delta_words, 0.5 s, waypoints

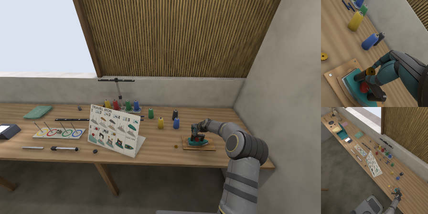R 240 673 592, 0 100 2, -22 -2 98, 11, tips 13 23 105, 13 56 106, 5 38 58. Base. Camera 1575, 0 59 81, 100 0 0

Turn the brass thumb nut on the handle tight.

R left 1 open 1t485501500i514498500m500500499 B500500500
